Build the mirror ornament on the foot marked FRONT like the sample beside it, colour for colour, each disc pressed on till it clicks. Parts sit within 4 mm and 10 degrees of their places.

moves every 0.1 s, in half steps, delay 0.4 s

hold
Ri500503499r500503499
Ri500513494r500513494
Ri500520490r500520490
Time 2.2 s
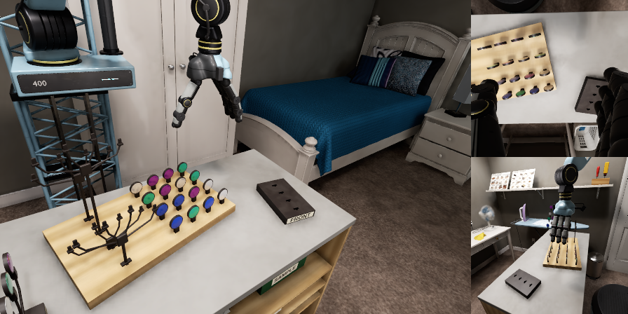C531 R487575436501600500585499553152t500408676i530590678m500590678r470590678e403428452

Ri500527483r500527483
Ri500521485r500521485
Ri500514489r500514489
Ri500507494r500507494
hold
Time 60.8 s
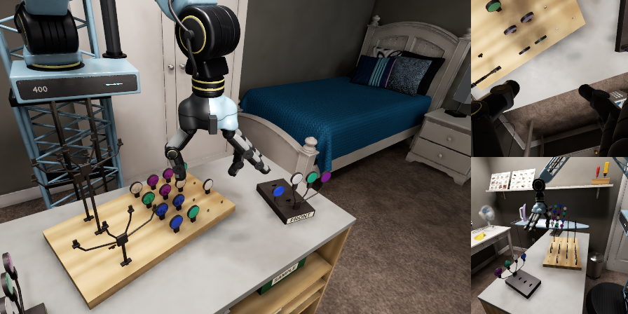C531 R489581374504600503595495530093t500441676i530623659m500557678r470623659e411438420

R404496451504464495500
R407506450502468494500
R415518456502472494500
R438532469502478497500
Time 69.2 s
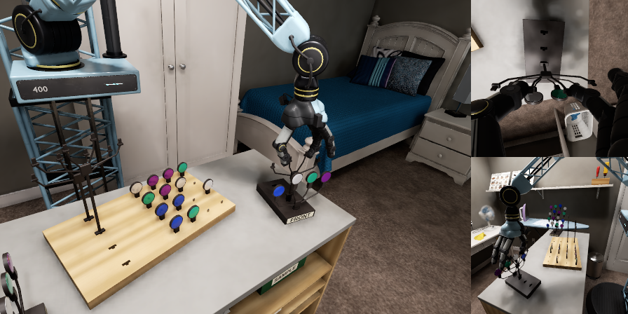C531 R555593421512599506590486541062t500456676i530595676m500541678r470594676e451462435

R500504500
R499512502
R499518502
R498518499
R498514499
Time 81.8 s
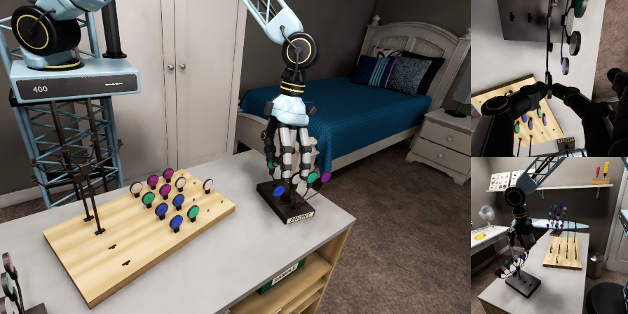C531 R536592412492599486543491410003t500485675i530594676m500512678r470595676e458458468

R453470512502494501500t500494501i500520488m500506500r500520488
R430494520502492501500r500516489
R415512524500490500500i500512491m500501501r500510492
R405528526500488500500i500508494
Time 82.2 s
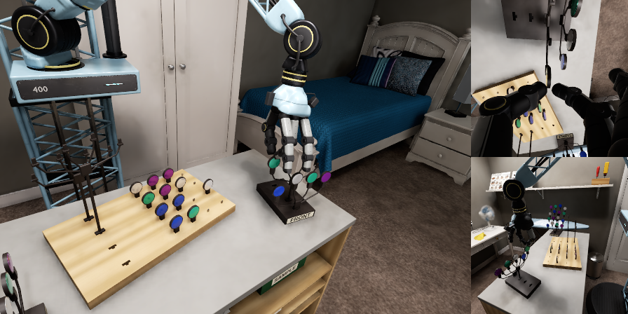C531 R536584413492599486543491410009t500483675i530598674m500515677r470599674e455454468

R404534528500488500500i500506495r500504497
R404536528502488501500
R405536526500486503500
R405536526500486503500
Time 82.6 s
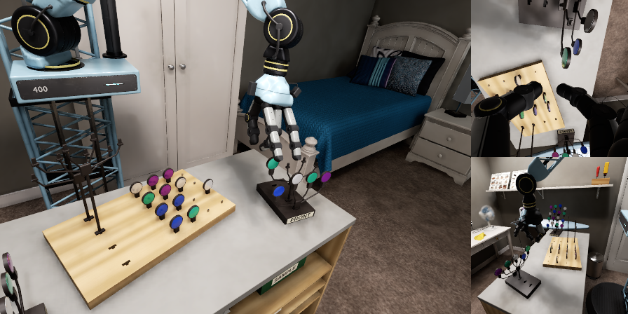C531 R520582417493599486550491414021t500477676i530620661m500522678r470622660e444442471

R405536526502484501500
R405536526500486500500
R404536525500486500500
R405538526502486501500
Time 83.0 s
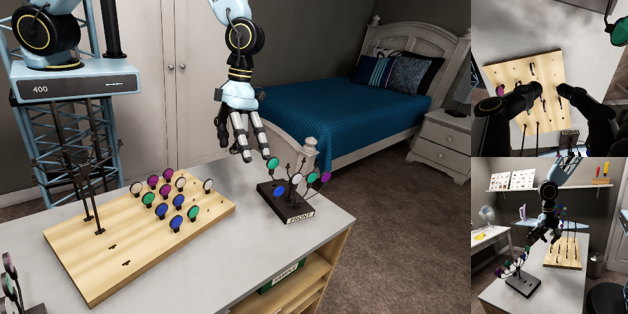C531 R502589422494599485557491418022t500477676i530624657m500522678r470623658e438437472

R406540525502486501500
R412546524500488500500
R419554524499490502500
R440562520500492503500
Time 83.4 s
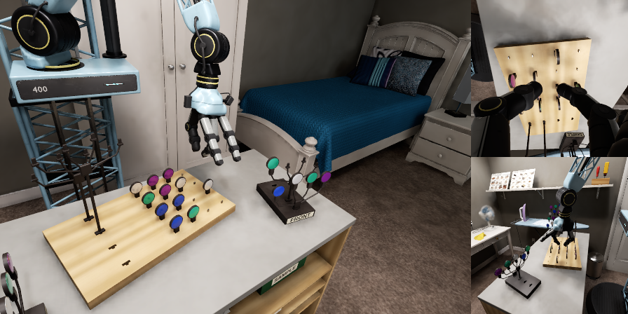C531 R482597428496599484566491425022t500477676i530624657m500522678r470623658e432432473

R462566511502494501500
R482560504500496500500
R493550500
R500534500
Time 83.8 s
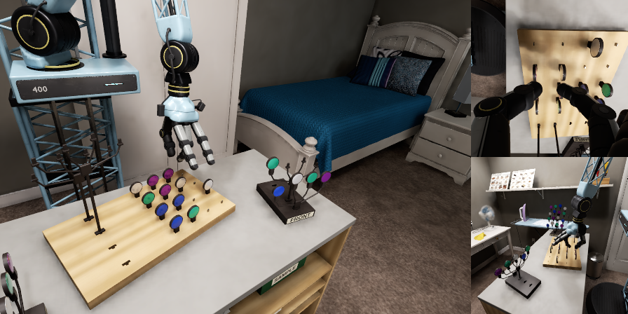C531 R463607433497599484572491432022t500477676i530624657m500522678r470623658e432432473

R500520500
R500508500
hold
hold
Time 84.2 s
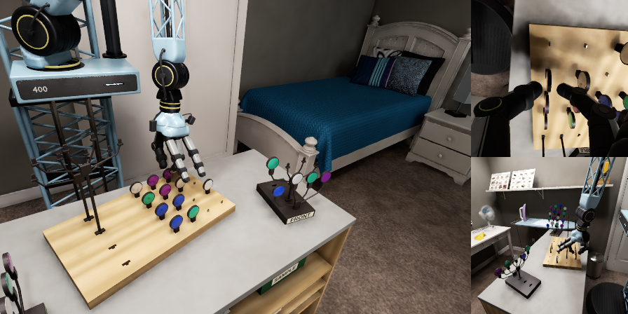C531 R458621434497599483575491434022t500477676i530624657m500522678r470623658e443442470

hold
Rt500503500m500496500
Rt500505500m500494500
Rm500494500
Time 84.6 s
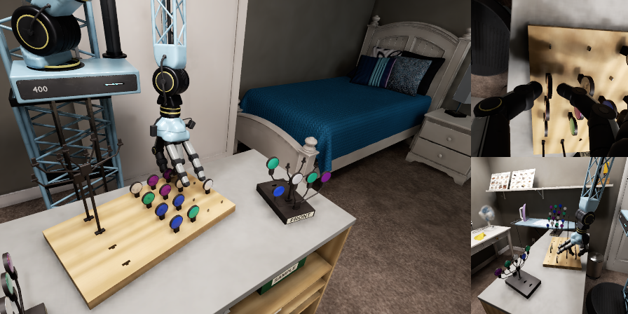C531 R458623434497599484575491434022t500477676i530624657m500522678r470623658e444443470

Rt500505500m500494500
Rt500505500m500494499
Rm500494499
Rt500505500m500495500
Rt500499500m500499500
